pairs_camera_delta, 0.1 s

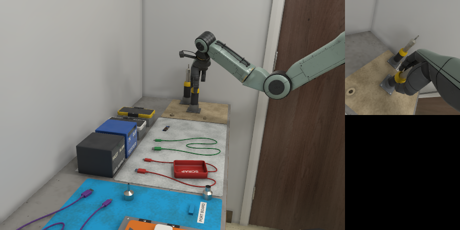R 111 -131 1353, -5 94 33, 2 -33 94, 43, tips 20 25 149, 31 87 150, 8 87 150, -13 48 78. Camera 461, 4 -94 -35

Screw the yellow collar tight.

position x=+0 y=+0 z=+1 rotation rx=+0.9 ry=-18.9 rz=-6.5 grip=-1 thumb thumb_x=+0 thumb_y=+0 thumb_z=+0 index index_x=+0 index_y=-1 index_z=+0 middle middle_x=+0 middle_y=+0 middle_z=-1 ring ring_x=+0 ring_y=+0 ring_z=+1
